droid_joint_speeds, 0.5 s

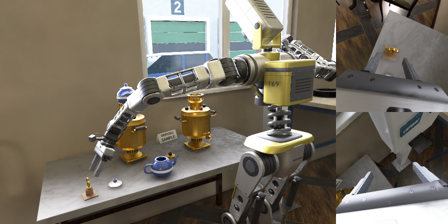R joints -10 77 48 122 -111 107 45, 360 -485 462, 48 -29 -83, -52 -86 -1, 110. L joints 61 74 -103 59 -117 51 103, 337 712 108, -5 55 -84, 100 9 0, 60. Torso joints 454. Base. Camera -643 836 565, 87 -45 -22, -47 -88 -6

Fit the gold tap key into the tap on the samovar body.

[0.00, -0.01, 0.00, 0.00, 0.00, 0.00, 0.00, 0.00, -0.27, -0.32, 0.05, -0.70, 0.39, -0.29, -0.39, 0.45, 0.000, 0.000, 0.000, 0.000]
